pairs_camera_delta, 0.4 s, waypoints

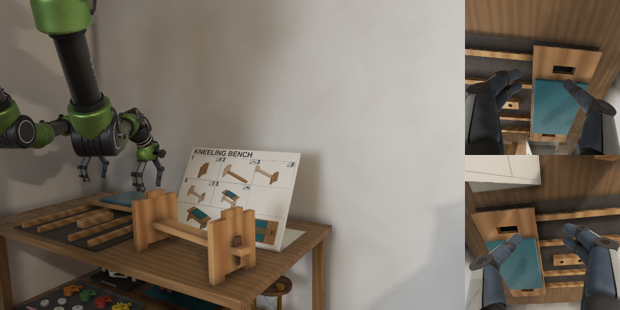R -289 103 1367, 2 99 14, -54 13 -83, 65, tips 0 -42 146, 12 41 147, -12 41 147. L -561 86 1597, 2 99 14, 54 -13 83, 65, tips 0 42 145, 12 -41 147, -12 -41 147. Base. Camera 1169, -2 -99 -14

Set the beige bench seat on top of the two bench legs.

R: position x=+2 y=+54 z=+7 grip=+1 thumb thumb_x=+0 thumb_y=+0 thumb_z=+0 index index_x=+0 index_y=+0 index_z=+0 middle middle_x=+0 middle_y=+0 middle_z=+0 | L: position x=+2 y=+54 z=+7 rotation rx=+0.1 ry=+0.0 rz=-0.1 grip=+1 thumb thumb_x=+0 thumb_y=+0 thumb_z=+0 index index_x=+0 index_y=+0 index_z=+0 middle middle_x=+0 middle_y=+0 middle_z=+0 | base forward=+0 left=+0 turn_left=+0.0
